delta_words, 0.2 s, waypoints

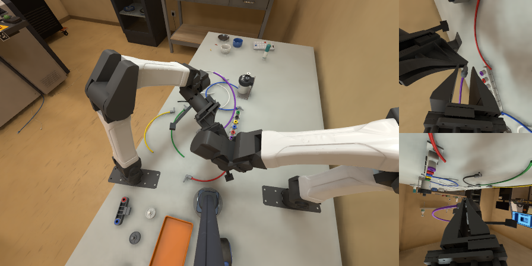R 55 492 278, -16 53 83, -89 28 -35, 5. L 36 483 300, 66 47 -58, -8 82 57, 28. Camera 599, -1 85 53, 100 1 0

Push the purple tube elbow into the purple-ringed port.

R right 1 down 1 tipaway 0 close 5 L right 1 down 1 open 1
